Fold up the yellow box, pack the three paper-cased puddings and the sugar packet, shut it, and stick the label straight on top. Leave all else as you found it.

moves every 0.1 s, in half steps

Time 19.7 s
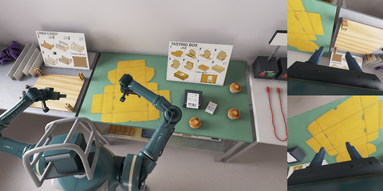C560 R463759397505598517402501522063e517715339 L344747395508585552401499517065e286715315

R566552565516506497460 L501534496546500491460e491698473
R567552567516506497460e517538494 L502542501546498491460e518694462
R569554568517504495460 L507550505548496492460e538674444
R558546558515504495464 L516544514532496495462e528596465
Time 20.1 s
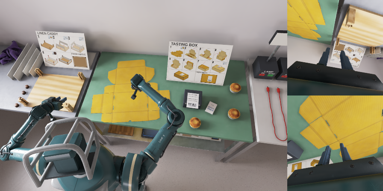C560 R477771412508596528403501526027e520722338 L345756395513561578401501516029e288757306

R540532541510504497500 L524532522505496498500e501498513
R529524530507502498500 L528524527491498501500e485442546
R526522527507502498500 L528524529489498502500e489442553
R527522525507502498500 L524526528489496500500e506482553
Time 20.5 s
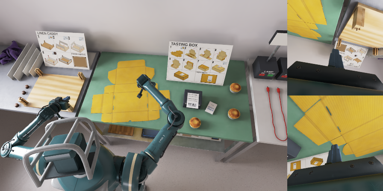C560 R485777419511594533404501528000e521726338 L351762400512561578401501514000e288751313

R530522528509502499500 L526526529487494500500e531530565
R534528534509502499500 L536530537481496499500
R539530540510502497500 L542532541478496501500
R538532542510504497500 L544534542478496502500
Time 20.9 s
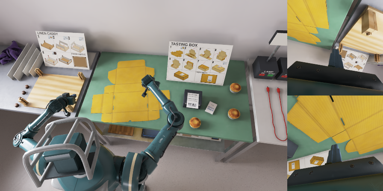C560 R493783426512591539404501529000e520729338 L358769408509571570401502510000e298760329

R548542548511504498500 L553542552473494503500
R556560555514504497500 L567552565467494503500
R547580545512504496500 L577556573463492501500
R524592526 L577558573461492503500
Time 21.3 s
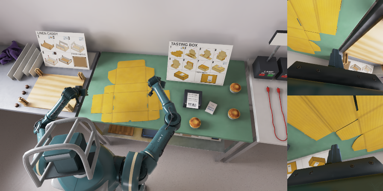C560 R503796437516587546405500532000e516736340 L372780421504586551400502504000e319767350

R507576509 L573558568463492503500
R501550503 L568562564465492502500
R500526500 L551576547477494500500
R500520500500500500500 L528592527487496500500
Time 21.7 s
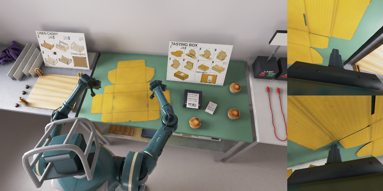C560 R504806438516586548405500532000e514742341 L387794434499596528400500499000e343764363

L510588514
L502562507
L499534504501500498500
L499514502
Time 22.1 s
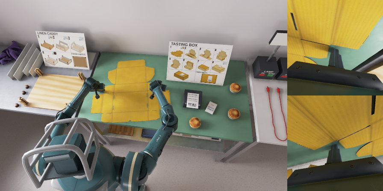C560 R504806438517586548405500532000e514742341 L388806436499596526400500498000e346767362

R500520500
hold
hold
R493512485 L508506490
R485504465497502501500 L513502475498502499500
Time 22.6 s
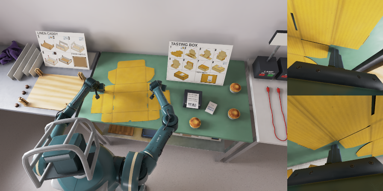C560 R504806438517586548405500532000e515741341 L388806435499596527400500498000e346768361

R480502439497506501500 L504502455498508499500
R480502427497508501500 L487502444500512500500
R483504425495510502500 L477502442498516499500
R485506426495510502500 L477502442498516499500
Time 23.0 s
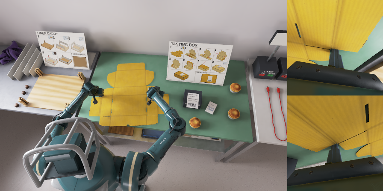C560 R500806424519586547407500538000e524740334 L387806424502596526400500507000e338772356

R485504426497510501500 L477502442500516500500
R483502425497510501500 L479500447500516500500
R483504425497510501500 L486494474
R484504428498510499500 L493484502
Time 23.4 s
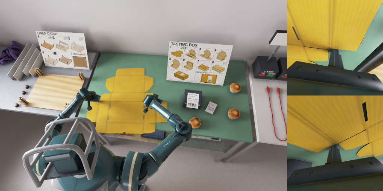C560 R497805408522586546410499545000e531739327 L383806414505596526402500517000e329774350

R486506429498510499500 L498462512
R486504435497508501500 L499450508e501474520
R494498464497506501500 L499464502
R504486495
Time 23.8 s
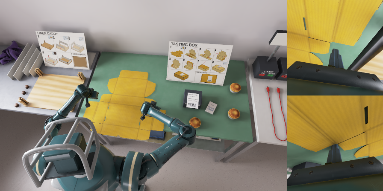C560 R494805395525586544413500550000e534739322 L383797416505596526401500517000e329770353

R505464508
R504448508 L499500502
R501464503
R501488503
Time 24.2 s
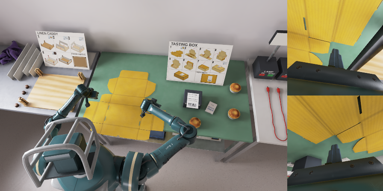C560 R495797397525587543413500550000e535736322 L382797416505596526401500517000e329770353

hold
R500500500
hold
hold
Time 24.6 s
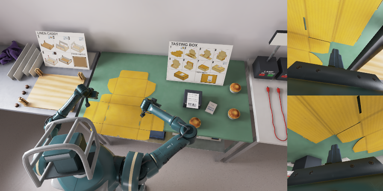C560 R495797397525587543413500550000e535736322 L382797416505597526401500517000e329770353

R504524501 L510524502500502500500
R506544500 L518544504
R503540499 L515542501
R499526497 L503528497
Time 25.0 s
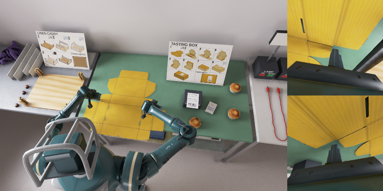C560 R496804397525587543413500550000e535738322 L385804417505597526402500518000e331773353

R493516491 L492516486500500500500
R490508486 L487506483
R498496495 L490494492
R504486506 L493484506
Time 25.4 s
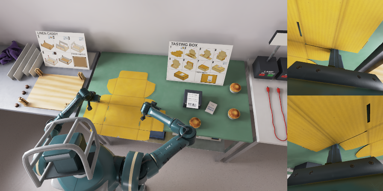C560 R495805395525587543413500550000e535739322 L383806414505597526402500518000e328774350

R507462511 L496462511
R504448506 L497448508
R501464503 L499462504
R500488500
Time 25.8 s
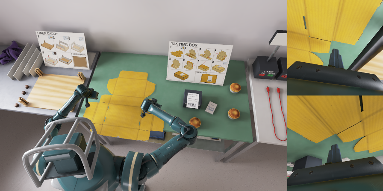C560 R495797396525587543413500550000e536736322 L383797416505597526402500518000e329770353

hold
hold
hold
R461502468498492499540 L499496502485472490540
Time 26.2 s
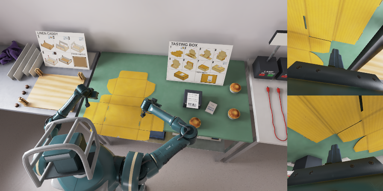C560 R495797396525587543413500550000e536736322 L382798416505597524401501515000e329770353

R419502436497486501540 L500490506469446480540
R404500424497484503540 L501484509463440478540e517472528
R404500424496484500540 L501484509463440478540e498456529
R403502423496484500540 L499482508463438478540e496460522
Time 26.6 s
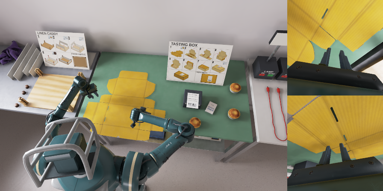C560 R474797379519588544408501538034e533737325 L383794418515599502407515466033e333765359

R403500423495484502540 L501482509462438475540e500468517
R405500422495484502540 L502482511464440476540e501476513
R405502422496482500540 L502482511464440476540e505488508
R404502424496482500540 L504482512464438476540
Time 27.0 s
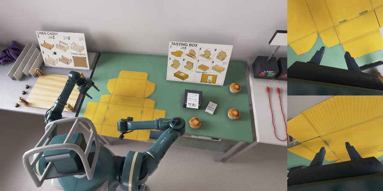C560 R453797362512589543403501526070e523741335 L383790420536592487437514424069e334760362

R407506427495484502540 L505482515463438478536
R425528438495488502536 L505482517463440478500
R445548454497490501500 L504482518463440478500
R470544476 L506484519462440477500
